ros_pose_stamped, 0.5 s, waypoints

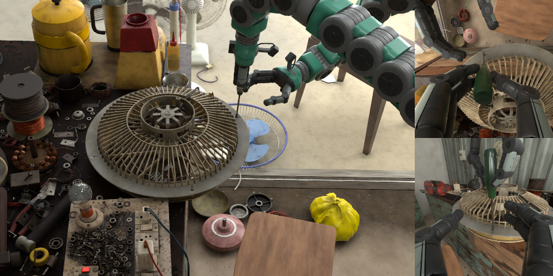R 738 -89 136, 50 87 1, 86 -50 4, 66, tips 0 -42 145, 12 40 146, -12 41 147. L 779 -50 186, 7 -5 -100, -27 96 -6, 11, tips 0 16 144, 12 -14 146, -12 -9 146. Camera 435 1195 1163, 24 -70 -67, -94 -35 3
right_pose: {position: {x: 0.7379, y: -0.0891, z: 0.1356}, orientation: {x: -0.602, y: -0.366, z: -0.622, w: 0.341}}
right_gripper: {position: 0.0655}
right_thumb: {thumb_x: 0.0000, thumb_y: -0.0421, thumb_z: 0.1453}
right_index: {index_x: 0.0115, index_y: 0.0403, index_z: 0.1462}
right_middle: {middle_x: -0.0115, middle_y: 0.0406, middle_z: 0.1466}
left_pose: {position: {x: 0.7785, y: -0.0500, z: 0.1860}, orientation: {x: -0.138, y: 0.990, z: -0.028, w: 0.029}}
left_gripper: {position: 0.0110}
left_thumb: {thumb_x: 0.0000, thumb_y: 0.0163, thumb_z: 0.1443}
left_index: {index_x: 0.0115, index_y: -0.0142, index_z: 0.1455}
left_middle: {middle_x: -0.0115, middle_y: -0.0094, middle_z: 0.1462}

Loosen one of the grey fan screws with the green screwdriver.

right_pose: {position: {x: 0.7372, y: -0.0887, z: 0.1357}, orientation: {x: -0.601, y: -0.363, z: -0.623, w: 0.343}}
right_gripper: {position: 0.0660}
right_thumb: {thumb_x: 0.0000, thumb_y: -0.0424, thumb_z: 0.1453}
right_index: {index_x: 0.0115, index_y: 0.0407, index_z: 0.1462}
right_middle: {middle_x: -0.0115, middle_y: 0.0410, middle_z: 0.1467}
left_pose: {position: {x: 0.7776, y: -0.0481, z: 0.1857}, orientation: {x: -0.138, y: 0.990, z: -0.027, w: 0.029}}
left_gripper: {position: 0.0000}
left_thumb: {thumb_x: 0.0000, thumb_y: -0.0084, thumb_z: 0.1315}
left_index: {index_x: 0.0115, index_y: 0.0068, index_z: 0.1365}
left_middle: {middle_x: -0.0115, middle_y: 0.0095, middle_z: 0.1373}
